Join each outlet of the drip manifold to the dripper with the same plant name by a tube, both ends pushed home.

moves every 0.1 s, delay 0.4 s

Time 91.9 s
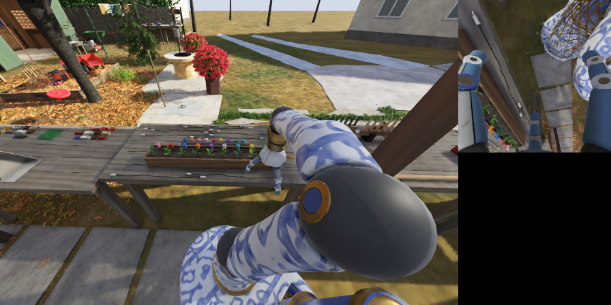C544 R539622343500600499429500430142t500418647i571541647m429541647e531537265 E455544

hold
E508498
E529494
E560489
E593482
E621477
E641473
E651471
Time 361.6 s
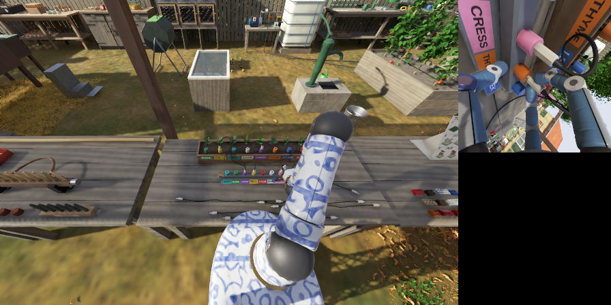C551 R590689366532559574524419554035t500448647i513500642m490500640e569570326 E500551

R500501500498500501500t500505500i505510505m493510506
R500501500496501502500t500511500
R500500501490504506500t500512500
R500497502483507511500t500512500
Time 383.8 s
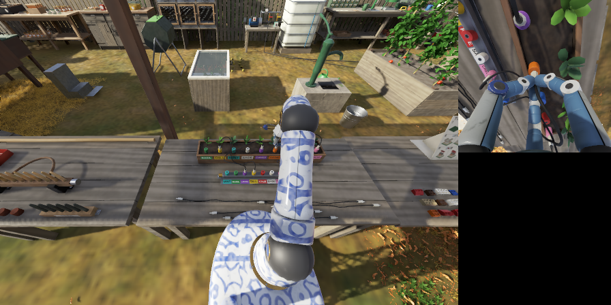C551 R572668399500600501567499574002t500492646i508504645m491505646e548568330 E500551

R499512499t500508495i489494494m512493493
R499513499t500509495i488494493m513493493
R499515499t500510495i487493493m514492492
R499516498t500511494i486493492m515492491
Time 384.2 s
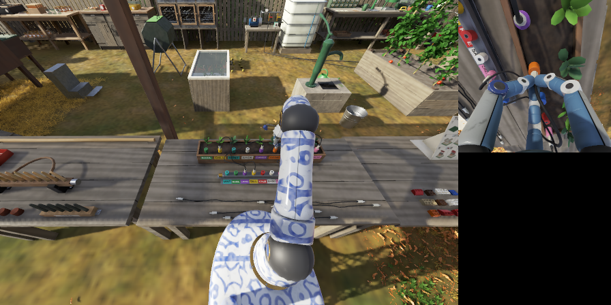C551 R572668400500600501567499574002t500492646i508504645m491505645e548568331 E500551

R499513499t500512494i485493492m516492491
Rt500513493i484492490m517491490
Ri483491489m518490489
Rt500514492i482491489m519490488
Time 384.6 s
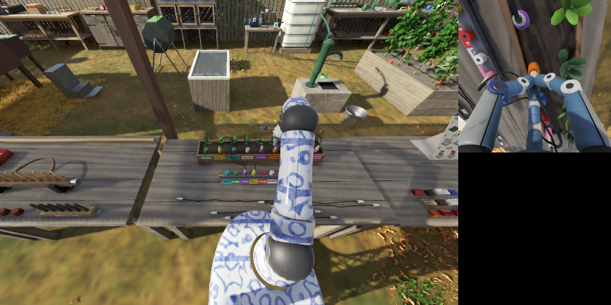C551 R572670400500600501567499574002t500492645i508503644m491504645e548569331 E500551

R499512499
R499510499t500509494i487494492m514493492
R499507499t500499499i498500499m503499498
R499504499t500492501i505504502m496503501
R500500499t500492501i507505502m495504502
R500492499t500492502i507506503m494505503
R500482499t500497501
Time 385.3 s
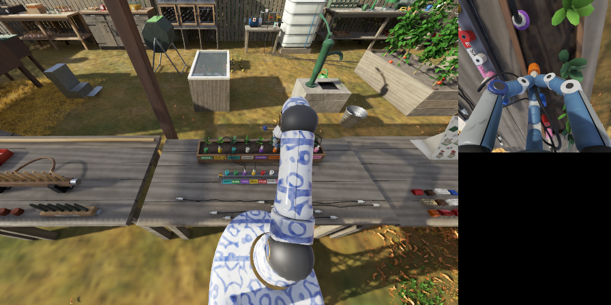C551 R572670400500600501567499574002t500492645i508503645m491504645e548569331 E500551

R499471499i501501500m498501500
R496466497500501501500m500499500
R479470488500506505500
R461477477500512509500
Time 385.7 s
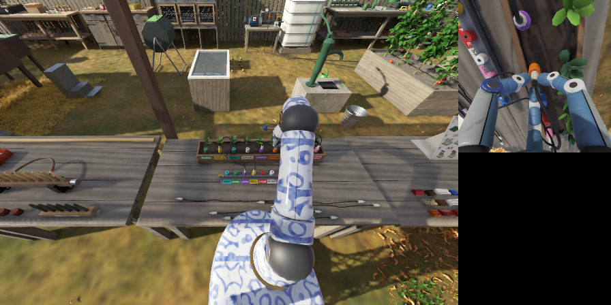C551 R572668399500600500567500574015t500484646i513507646m487508646e548568330 E500551

R450485470500515512500
R447491468500516514500
R446494468499516514500
R445495467499516515500
